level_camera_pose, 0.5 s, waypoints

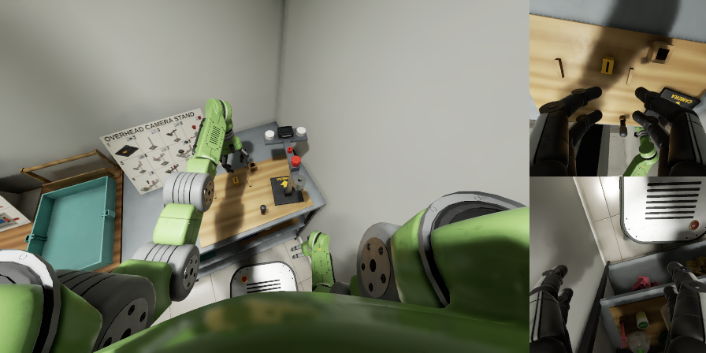R 223 1010 145, 0 100 0, -99 0 -13, 126, tips 18 -74 147, 18 74 147, -18 74 147, -18 -74 147. L -125 646 450, 13 97 -20, 88 -2 47, 42, tips 19 30 146, 18 -29 146, -18 -29 147, -18 29 147. Base. Head -7 59. Camera 1658, 0 86 52, 100 0 0
R556753286500600500401500487126t500500500i500500500m500500500r500500500 L469662363513597480588498547042t500500500i500500500m500500500r500500500 B500500500 E500500

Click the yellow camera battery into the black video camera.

L461676362512597477595495532043
